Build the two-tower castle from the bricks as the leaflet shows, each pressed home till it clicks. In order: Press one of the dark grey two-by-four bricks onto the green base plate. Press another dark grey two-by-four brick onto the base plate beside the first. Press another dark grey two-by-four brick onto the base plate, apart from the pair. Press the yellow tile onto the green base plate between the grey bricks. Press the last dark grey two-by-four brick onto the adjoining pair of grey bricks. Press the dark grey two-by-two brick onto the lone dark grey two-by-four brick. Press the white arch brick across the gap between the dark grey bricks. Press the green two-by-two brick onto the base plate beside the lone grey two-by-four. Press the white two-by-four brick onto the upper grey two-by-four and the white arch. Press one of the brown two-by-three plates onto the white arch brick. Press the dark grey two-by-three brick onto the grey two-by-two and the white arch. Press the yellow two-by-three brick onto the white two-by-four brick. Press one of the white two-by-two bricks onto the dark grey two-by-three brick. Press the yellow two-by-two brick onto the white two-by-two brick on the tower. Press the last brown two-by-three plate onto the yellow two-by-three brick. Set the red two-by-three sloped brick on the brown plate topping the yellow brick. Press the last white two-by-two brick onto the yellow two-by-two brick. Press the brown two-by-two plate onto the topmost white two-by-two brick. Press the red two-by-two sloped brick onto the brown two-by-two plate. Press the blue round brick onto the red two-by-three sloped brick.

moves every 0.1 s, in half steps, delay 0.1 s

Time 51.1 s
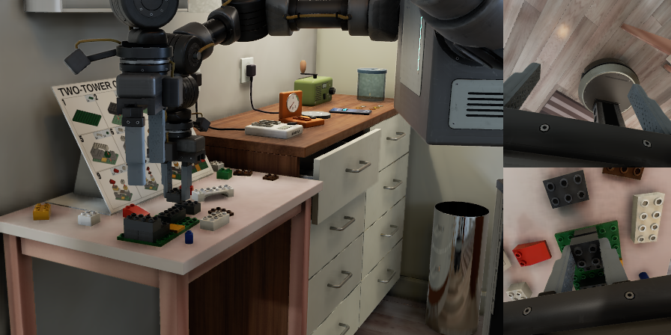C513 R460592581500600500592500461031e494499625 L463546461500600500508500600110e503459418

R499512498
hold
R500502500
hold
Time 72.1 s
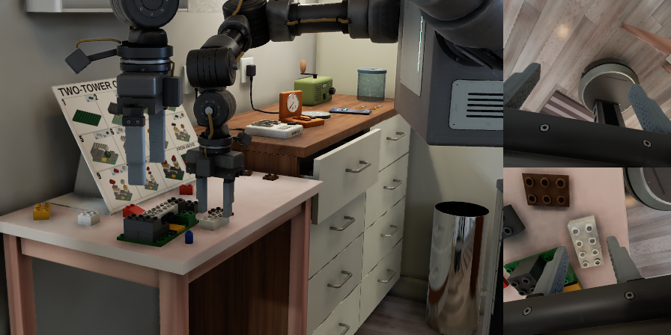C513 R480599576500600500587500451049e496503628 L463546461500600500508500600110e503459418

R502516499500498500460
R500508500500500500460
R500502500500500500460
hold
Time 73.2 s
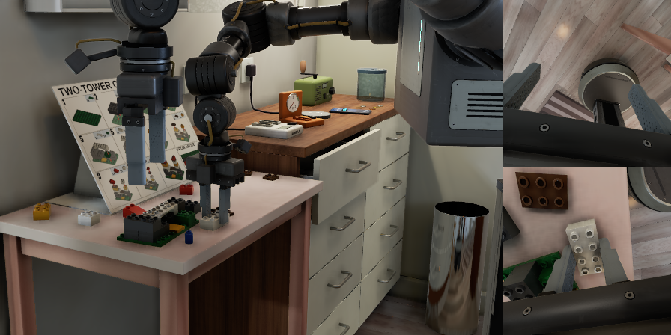C513 R480598575500600500587500452031e495501627 L463546461500600500508500600110e503460418

R454434469500494500500e487434459
R429446452500492500500e483438431
R411462443500490500500e482462411
R408478442500490500500e485486412
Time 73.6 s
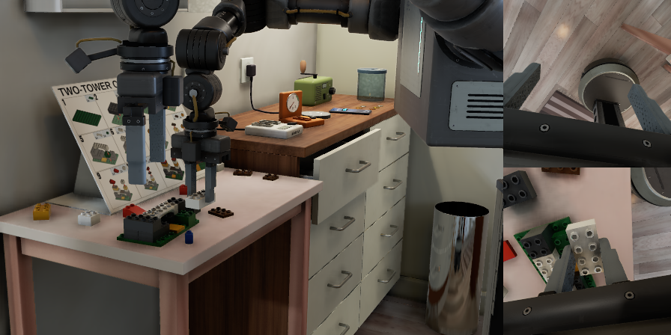C513 R468586568500600500589500455031e492491615 L463546461500600500508500600110e503460418

R418488448501492502500e489496412
R434496458499494503500
R446500466499496503500
R466510479
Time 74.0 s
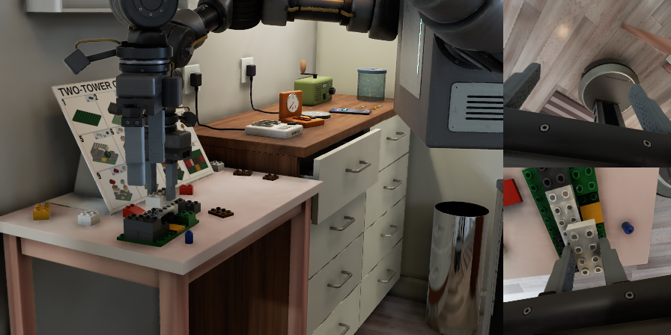C513 R452584558500600500592500460031e491491598 L463546461500600500508500600110e503460418

R479516488501498502500
R491518495
R497512499
R501506502500500500500
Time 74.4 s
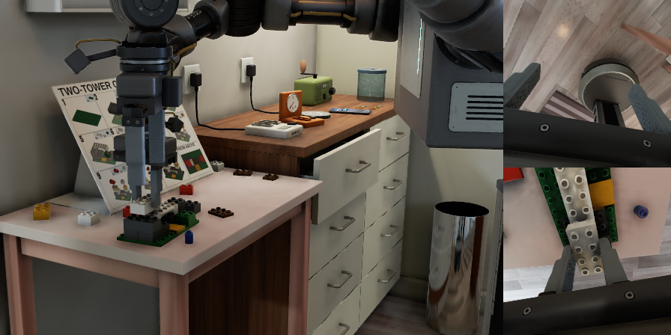C513 R448587555500600500592500462031e490494593 L463546461500600500508500600110e503460418

hold
hold
hold
R500506500
R498514501
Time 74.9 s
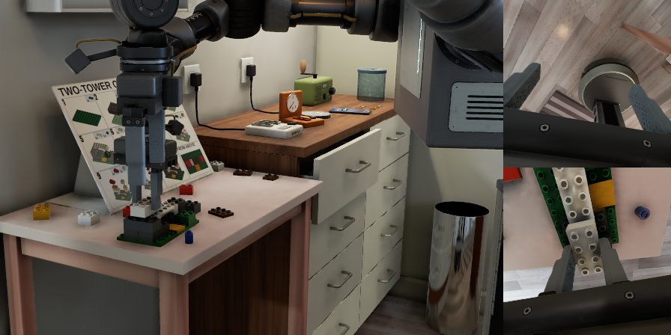C513 R448588555500600500592500462031e490494593 L463546461500600500508500600110e503460418

R500518500
R500518500
R502524499
R502528499
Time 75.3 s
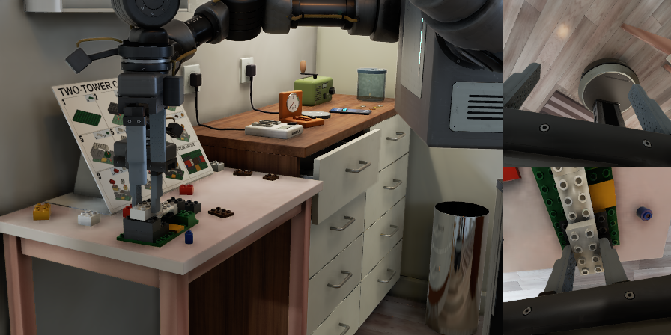C513 R448589555499600500592501461031e490496593 L464546461500600500508500600110e503460418

R502528499
hold
hold
R502512499
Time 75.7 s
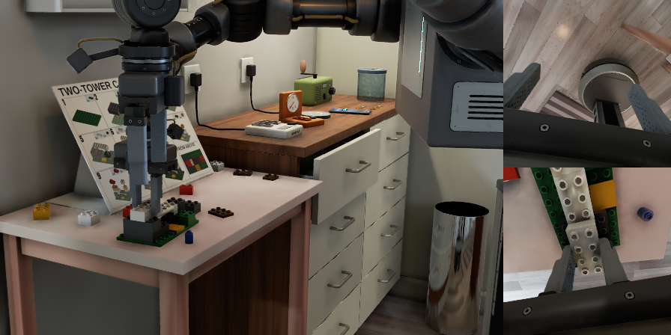C513 R448590555499600500592501461031e490496593 L464546461500600500508500600110e503460418

R502502499499500498511
R500500500
hold
R503500501
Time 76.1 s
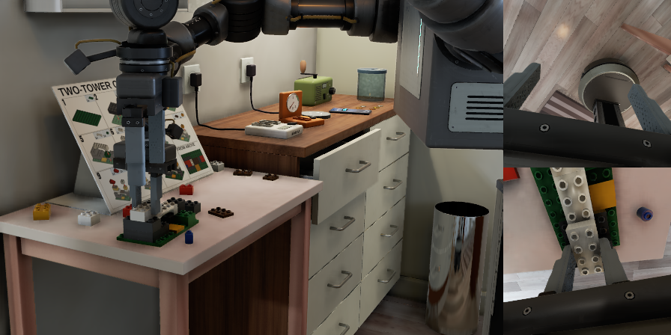C513 R448590555500600500592500461041e490496593 L463547461500600500508500600110e503460418

R503496501
R502478504500498500500
R503462512500492500500
R515462541500476500500
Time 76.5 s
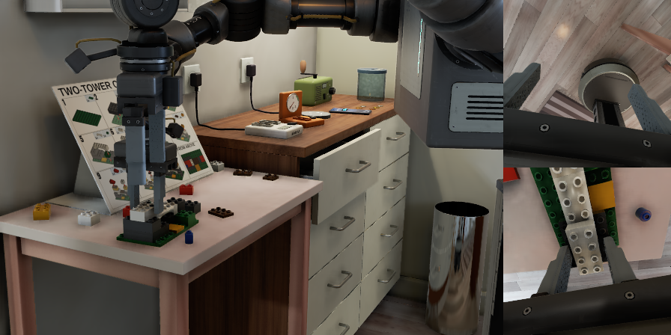C513 R448587556500600500593500463042e490493595 L463546461500600500508500600110e503460418

R528474573500458500507e506456588
R539492597500444500500e512462605
R548506601500436500500e518470602
R562512594500430500500
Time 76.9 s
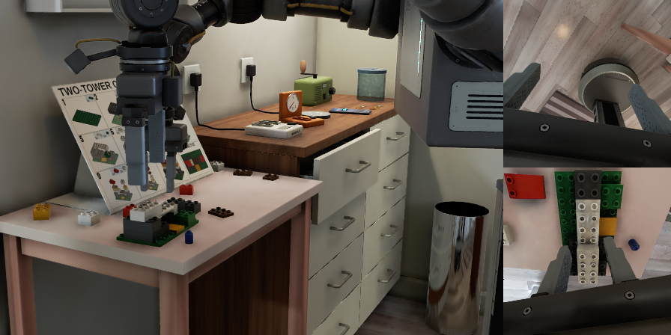C513 R455583571499600500600501494049e493485615 L463546461500600500508500600110e503460418

R575512584500426500500
R589514571499428498500
R594520559501432497500
R582530547502442499500
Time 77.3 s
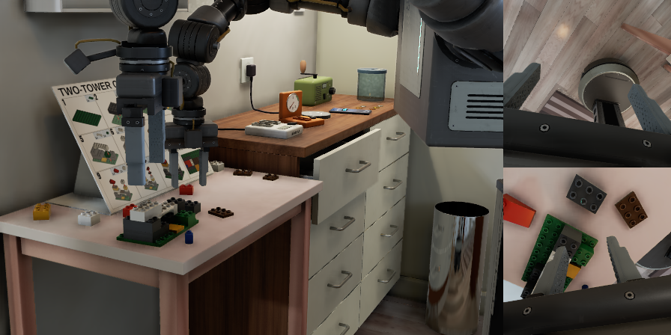C513 R471586588500600499589500545049e499482634 L463546461500600500508500600110e503460418

R562542533500454500500e516532543
R535544519499470498500e507542530
R512536507500484500500
R501520502500494500500
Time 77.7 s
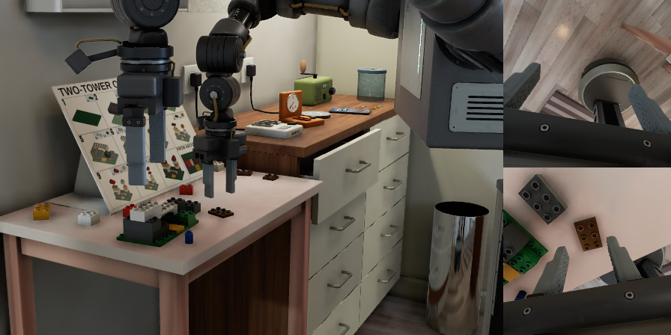C513 R482594594500600500571501570049e501488640 L463546461500600500508500600110e503459418

hold
hold
hold
R500514500e500522500
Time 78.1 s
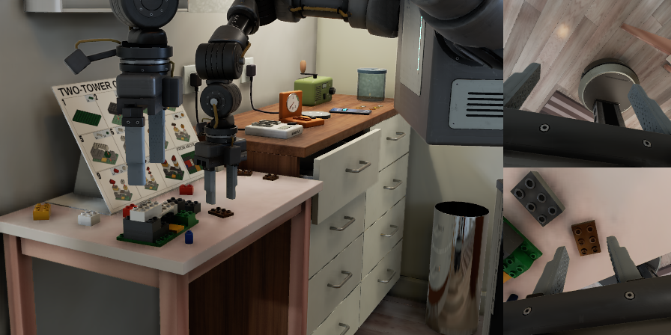C513 R482595594500600500571500571049e501489640 L463546461500600500508500600110e503459418

R500530500e501540506
R500534500e500540504
R497524499e498524496
R502518499
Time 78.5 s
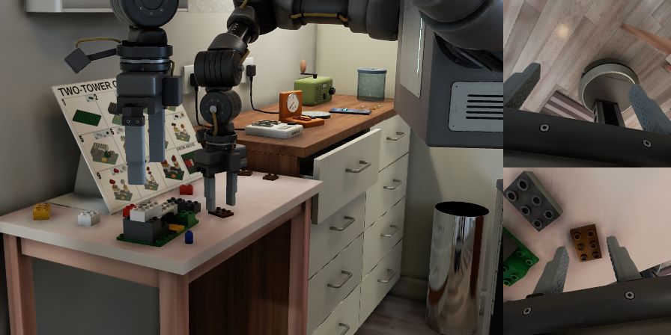C513 R482601594500600500571500570049e501496640 L463546461500600500508500600110e503459418

R502508499
R500502500
hold
R500500500500500500460
R500500500500500500460
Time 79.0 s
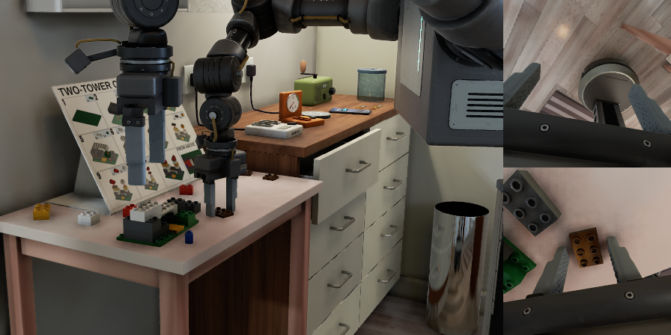C513 R482603594500600500571500570049e501497640 L463546461500600500508500600110e503460418

R502500499500500500460
hold
R500500500500500500467
hold
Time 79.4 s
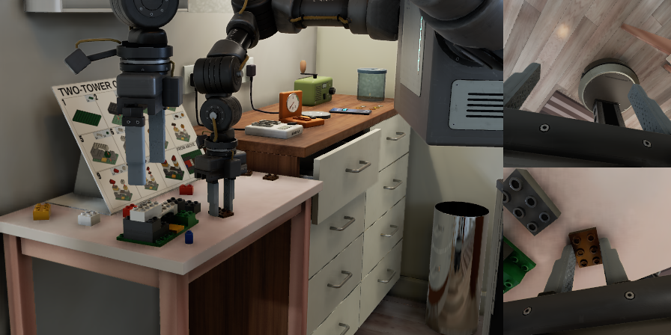C513 R482603594500600500571500570031e501497640 L463546461500600500508500600110e503459418

hold
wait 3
R499480498500502500500
R492460493500508500500
R476448478500528500500
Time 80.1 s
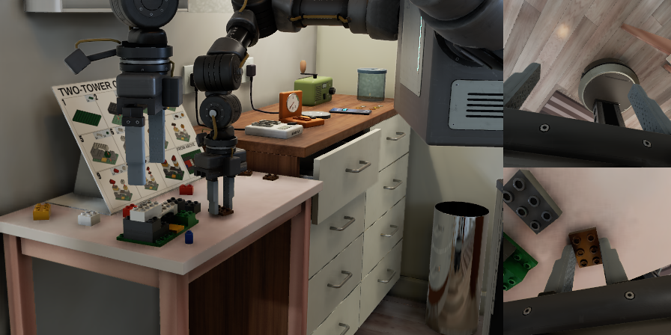C513 R481597593500600500574500567031e501494640 L463546461500600500508500600110e503459418

R460448462500550500500
R446452451502566499500
R441460446502572499500
R439468445500574500500
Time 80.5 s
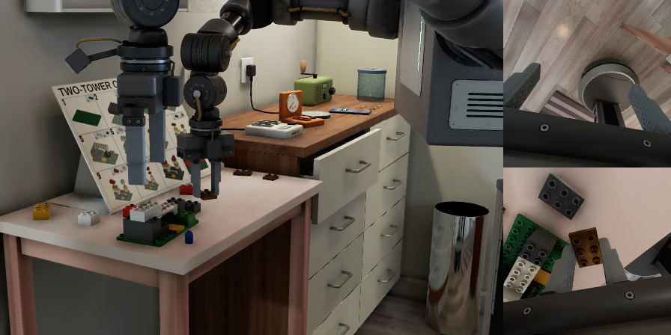C513 R471589584500600500595500531031e497491631 L463546461500600500508500600110e503459418

R439472447501572502500e480492439
R443478450501566502500
R446484452500560500500
R453498458498550501500
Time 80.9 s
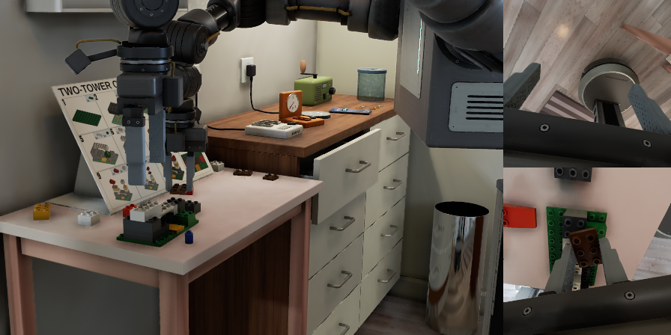C513 R459584573500600500598500482031e493491618 L463546461500600500508500600110e503460418

R464512466501538502500
R477520480501526502500
R489522492500516500500
R497518499498508501500
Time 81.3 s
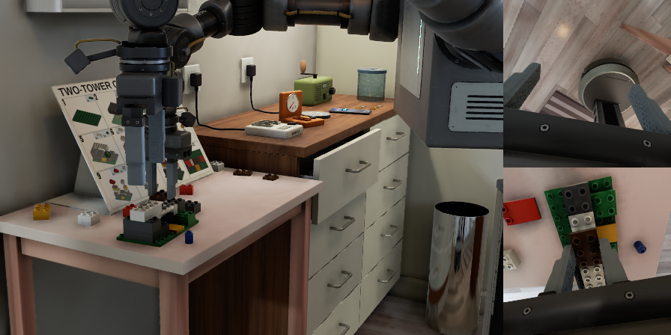C513 R454587568500600500593500462031e491495610 L463546461500600500508500600110e503460418

R500512500
hold
hold
hold
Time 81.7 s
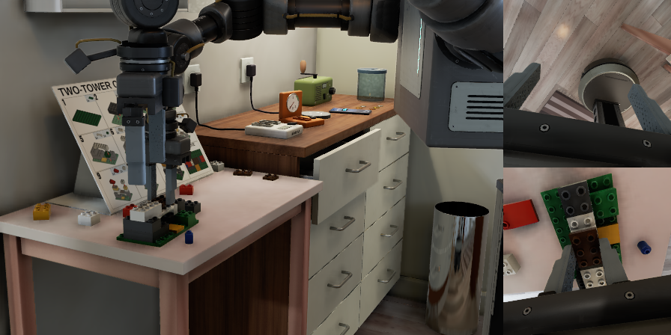C513 R454589568500600500592500461031e491496611 L463546461500600500508500600110e503460418

R499508498
R497518495
R498520496
R500516500
R503520501
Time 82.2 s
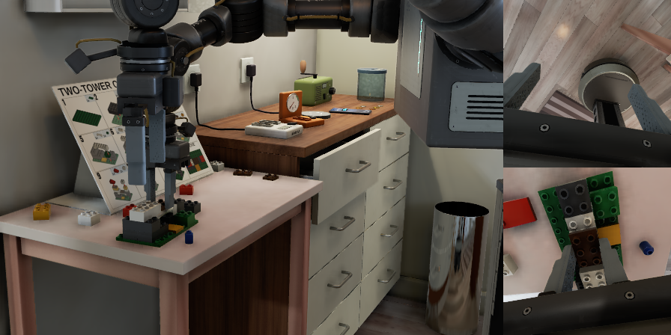C513 R453591568499600500592500461031e491498610 L463546461500600500508500600110e503460418

R503524501
R503524501501500497500
hold
hold
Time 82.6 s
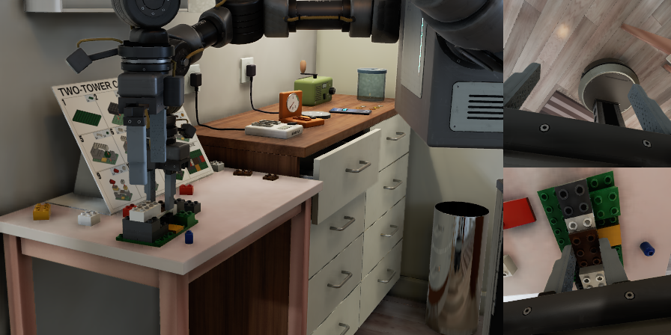C513 R453591568499600500592500461031e491499609 L463546461500600500508500600110e503460418

hold
R503510501
R503502501502500499510
hold
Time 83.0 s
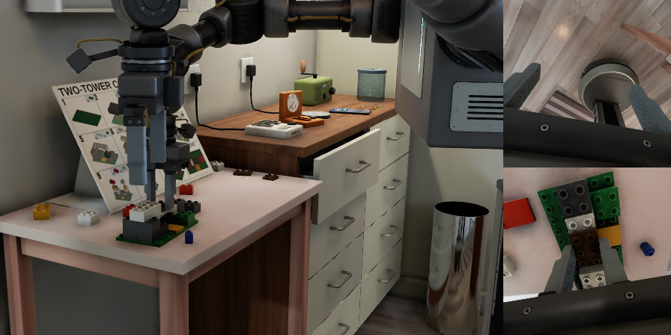C513 R453591568499600500592501461031e491498609 L463546461500600500508500600110e503460418

R503500501
hold
R501494502
R501480506500494500500
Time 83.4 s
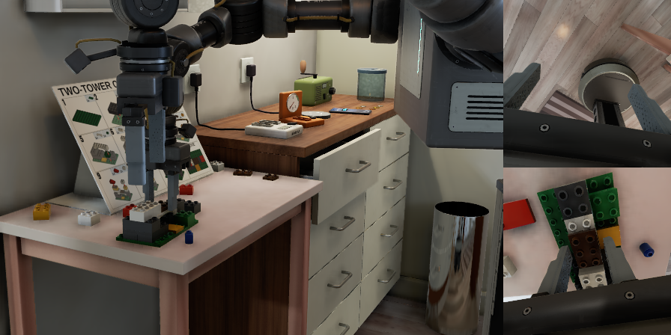C513 R453591568500600501592501461041e491498609 L463546461500600500508500600110e503460418

R503464512500486500500
R511462528500464500500e506462532
R518472547499438498507e511458550
R522486560499422498500e514466558
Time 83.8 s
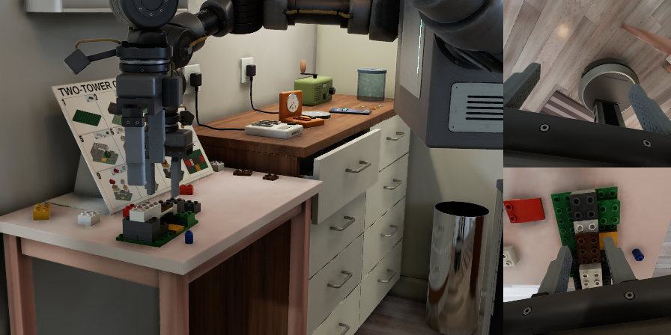C513 R455584574500600500599500486041e492491616 L463546461500600500508500600110e503460418

R521496563500416500500e516474557
R523504562500414500500e517474550
R522508560500412500500e517476545
R522512560500414500500e517484545
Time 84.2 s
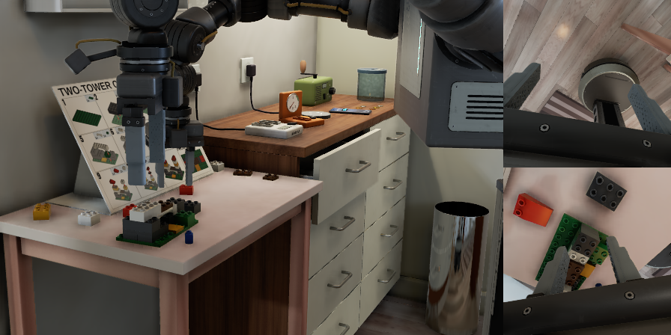C513 R460585587500600500588500547048e496485627 L463546461500600500508500600110e503460418

R521518559500416500500
R518528551500424500500
R514534538500434500500
R508534521500454500500e504532518
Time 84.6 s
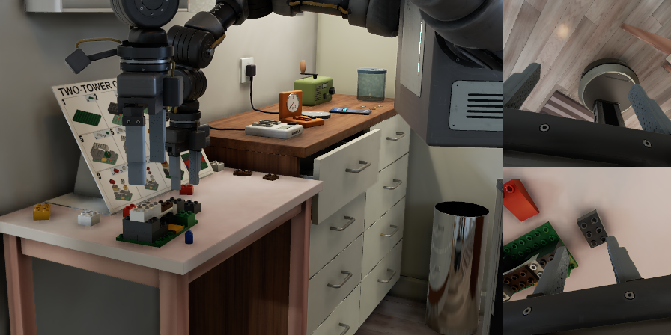C513 R464590597500600500551500586048e499485634 L463546461500600500508500600110e503460418

R504530509502472499500
R502518504502488499500
hold
hold
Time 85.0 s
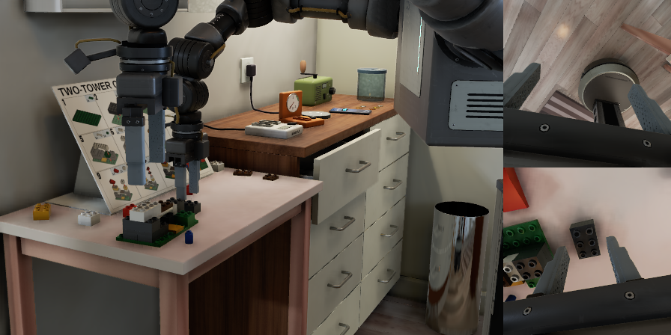C513 R464594599500600501539499592048e499490635 L463546461500600500508500600110e503460418

hold
R499516498498500501500
R499532498
R500536500
R499528498500500500460
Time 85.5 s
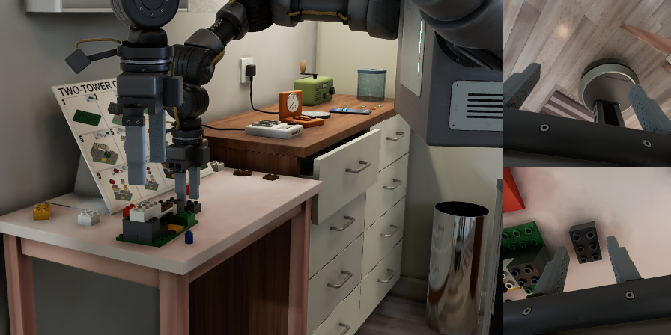C513 R464599598500600500539500592048e498493635 L463546461500600500508500600110e503460418

R500520500500500500460
R500510500500500500460
R500502500500500500463
hold
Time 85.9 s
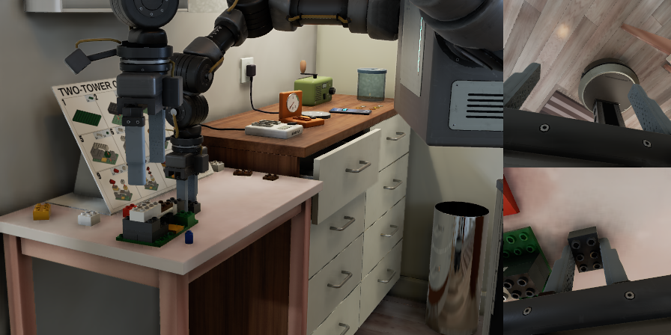C513 R464602598500600500539500592031e498495634 L463546461500600500508500600110e503460418

hold
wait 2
R500484500500496500500
R500464500500490500500
R497454495500468500500
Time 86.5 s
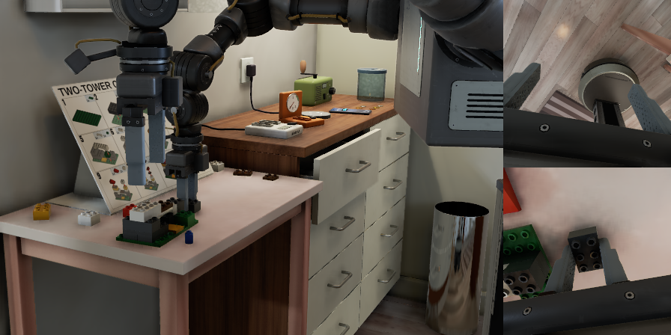C513 R464598598500600500536500593031e498493635 L463546461500600500508500600110e503460418

R498454490500444500500
R497458484500430500500e498468487
R493462477500424500500e497474484
R490470469500422500500
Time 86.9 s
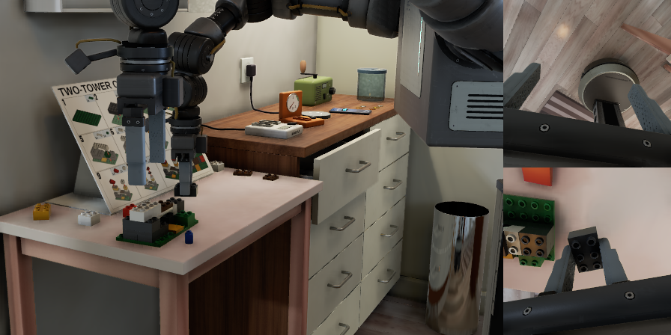C513 R463589594500600500482500598031e498486633 L463546461500600500508500600110e503460418

R488476466500422500500
R489484463500422500500e490492469
R488486461500422500500e490498469
R487492464500428500500e490494465
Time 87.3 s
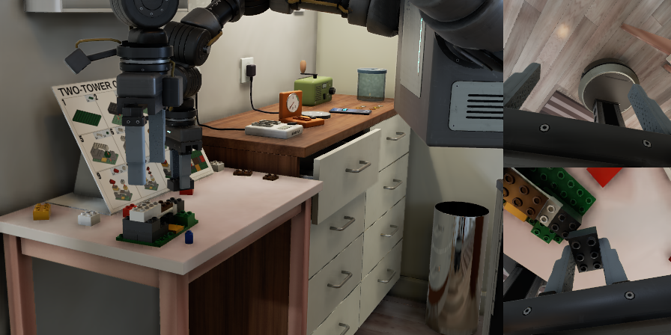C513 R461586587500600500437500578031e496483626 L463546461500600500508500600110e503460418

R488494466501436502500e491496467
R489498468500446500500e492506473
R492504473500458500500
R494510483500472500500
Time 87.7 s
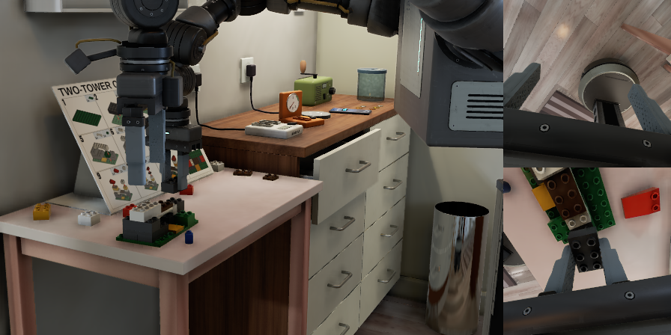C513 R458585580500600500412500547031e494483619 L463546461500600500508500600110e503460418

R498514492500482500500
R501514497498490501500
R500510500
hold
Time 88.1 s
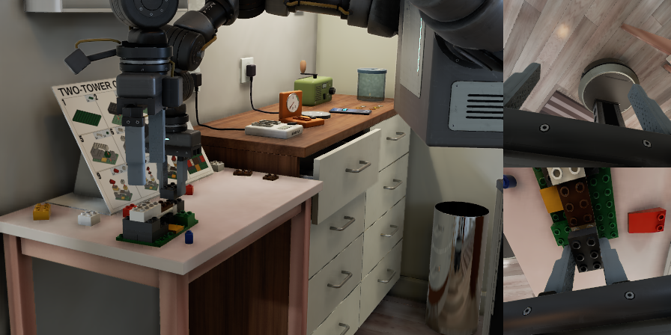C513 R458588579500600500408500539031e493485618 L463546461500600500508500600110e503460418

hold
hold
R500508496502500499500
R499518494
R498522496
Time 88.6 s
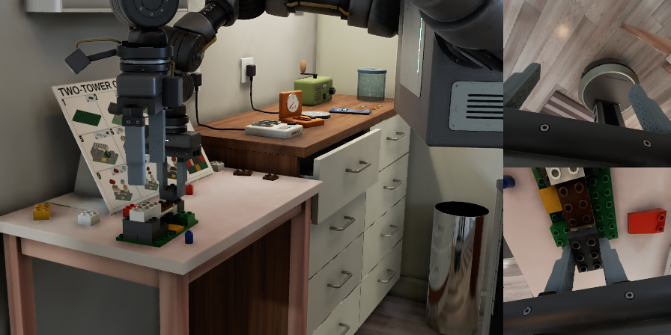C513 R458589579500600501408500539031e493486616 L463546461500600500508500600110e503460418

R500520500
R501526502
R501532502
hold
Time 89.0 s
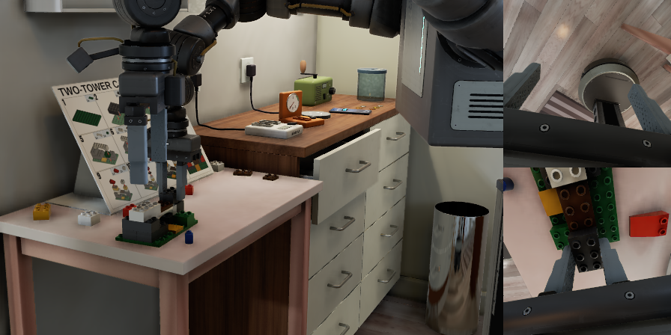C513 R458590579500600501408499539031e493487616 L464546461500600500508500600110e503460418

hold
hold
R501526502
R501518502
R501510502
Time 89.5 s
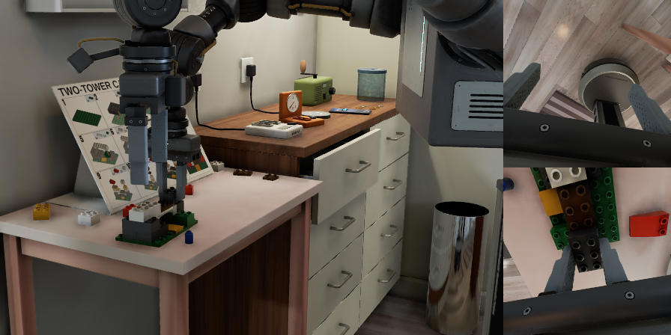C513 R458590579500600500408499539031e493486616 L464546461500600500508500600110e503460418

R501500502
R501496502
R501492502
hold
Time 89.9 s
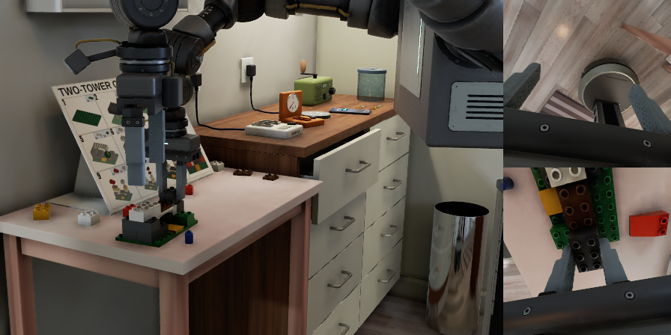C513 R458589579500600501408500539031e493486617 L463546461500600500508500600110e503460418

R502494499
R500498500
hold
hold
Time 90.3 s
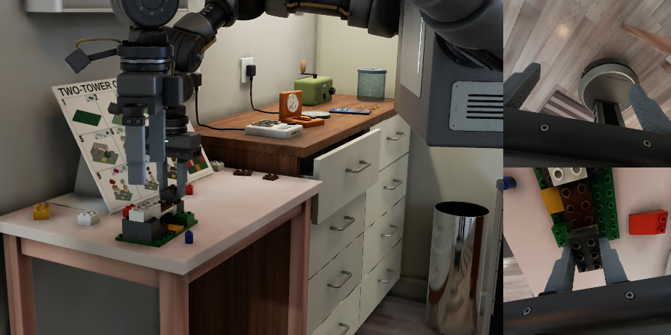C513 R458588579500600501408500539031e493485617 L463546461500600500508500600110e503460418

hold
R497506499
R496514497
R499520498
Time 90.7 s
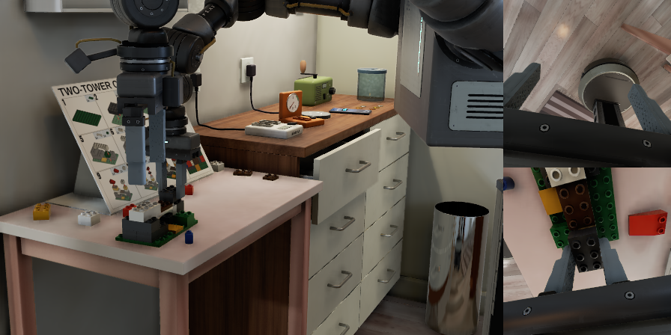C513 R457590579500600500408500539031e493486616 L463546461500600500508500600110e503460418

R503520501
R503524501
R503528501
R503524501
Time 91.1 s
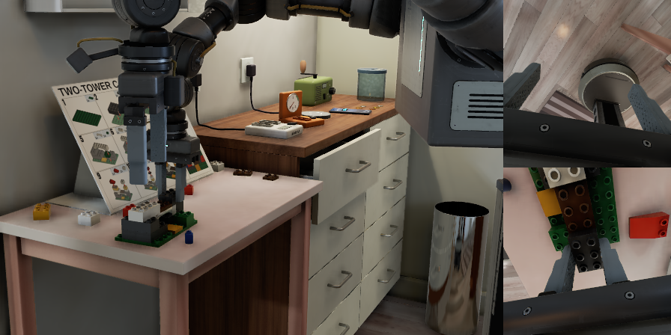C513 R457591579499600500408499539031e493487616 L463546461500600500508500600110e503460418

hold
hold
R503512501
R503504501500500500511
R503500501
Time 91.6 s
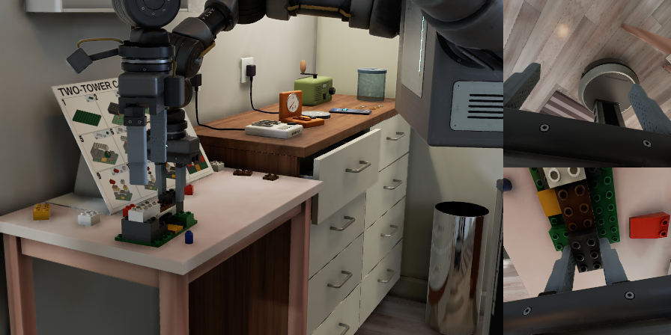C513 R457591579500600500408500539031e493487617 L463546461500600500508500600110e503460418

hold
hold
R502496499
R501480502500502500500
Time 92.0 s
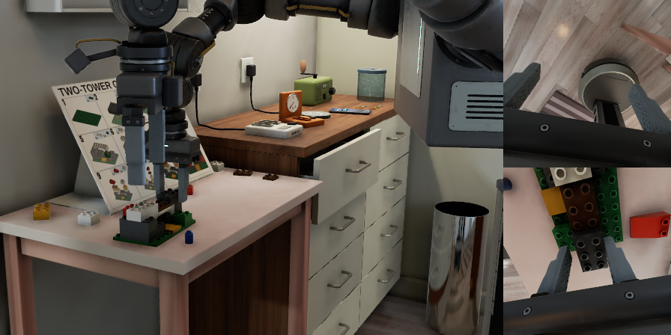C513 R458591579500600500408500539042e493487617 L463546461500600500508500600110e503460418

R503458505500508500500
R509442524500532500500
R518436542500556500507
R527446562500570500500
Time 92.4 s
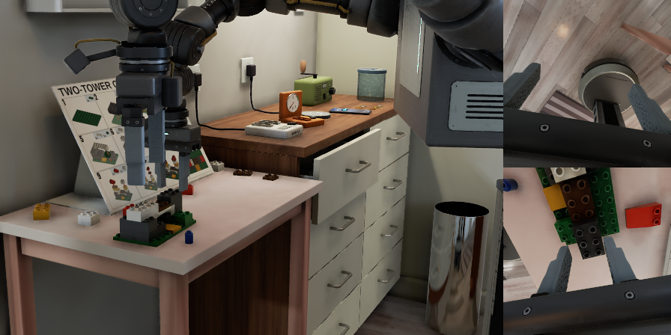C513 R459581582500600500415500553042e496480624 L463546461500600500508500600110e503460418

R532460573500576500500e533478579
R535472579499580498500e536486580
R534480577499580498500e539492577
R536484571500580500500
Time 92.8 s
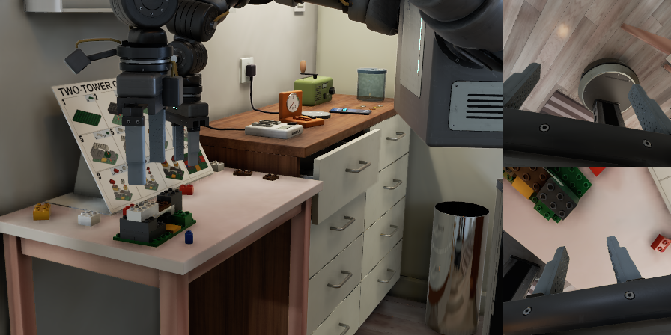C513 R467573599500600500463500593049e503477641 L463546461500600500508500600110e503460418

R539484568500578500500
R542484564500578500500
R544486565499580498500
R548486564499580498500
